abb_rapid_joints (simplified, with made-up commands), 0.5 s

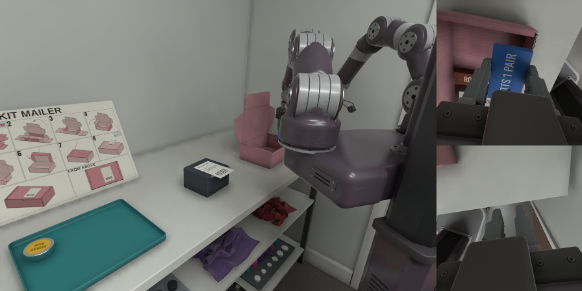R joints 11 29 33 78 9 35 -51, 513 -257 123, 11 7 -99, 54 -84 0, 20. L joints -27 52 15 63 4 45 -33, 533 -67 108, 6 -9 -99, -84 -54 0, 50. Torso joints 705. Base. Camera -399 552 423, 90 -28 -34, -29 -96 4
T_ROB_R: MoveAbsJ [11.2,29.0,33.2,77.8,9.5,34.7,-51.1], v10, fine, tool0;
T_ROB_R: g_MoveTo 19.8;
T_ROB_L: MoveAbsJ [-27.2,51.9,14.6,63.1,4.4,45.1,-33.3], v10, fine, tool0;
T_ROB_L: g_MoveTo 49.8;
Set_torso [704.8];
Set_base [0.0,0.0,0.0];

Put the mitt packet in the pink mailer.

T_ROB_R: MoveAbsJ [11.2,29.1,33.1,77.7,9.5,34.7,-51.1], v10, fine, tool0;
T_ROB_L: MoveAbsJ [-25.5,59.1,15.1,58.8,4.8,41.9,-35.4], v150, fine, tool0;
T_ROB_L: g_MoveTo 42.1;
Set_base [0.0,0.1,0.0];
